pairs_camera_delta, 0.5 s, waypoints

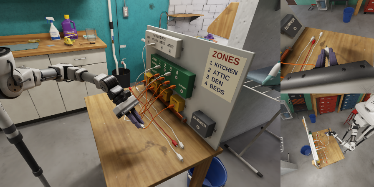R -2 133 658, 61 79 -4, -58 42 -69, 13. Base. Camera 585, 0 -85 -52

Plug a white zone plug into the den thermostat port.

position x=-16 y=-178 z=+99 rotation rx=-0.2 ry=-19.8 rz=-12.0 grip=-13 | base forward=+0 left=+0 turn_left=+0.0
